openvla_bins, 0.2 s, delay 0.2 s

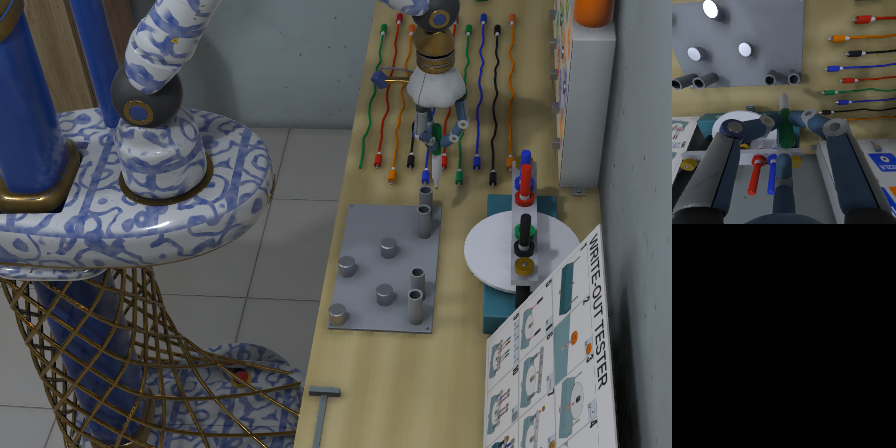R 166 -140 1760, 7 73 68, 64 -56 53, 9, tips 0 -11 146, 13 7 146, -11 6 146. Base. Camera 1302, -7 -73 -68

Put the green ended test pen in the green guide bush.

148 136 99 129 135 135 0 128 128 128 128 128 128 128 128 128 128 128 128
